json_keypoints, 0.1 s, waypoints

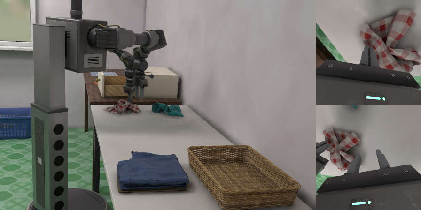R 509 -25 132, 0 0 -100, -11 -99 0, 45. L 569 138 50, 1 0 -100, -89 -46 0, 3. Base. Camera -1025 -1778 666, 68 69 -24, 72 -69 6
{"right": {"points": [509.1, -24.7, 251.5, 512.4, 7.7, 131.4, 505.5, -57.4, 131.6]}, "left": {"points": [568.6, 138.3, 170.1, 559.2, 132.8, 50.1, 579.2, 143.2, 50.2]}, "base": [0.0, 0.0, 0.000]}

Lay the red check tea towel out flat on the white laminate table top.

{"right": {"points": [508.4, -24.6, 251.5, 512.4, 7.5, 131.4, 505.4, -57.5, 131.6]}, "left": {"points": [568.7, 138.4, 172.3, 558.8, 132.7, 52.3, 579.4, 143.4, 52.4]}, "base": [0.0, 0.0, -0.001]}
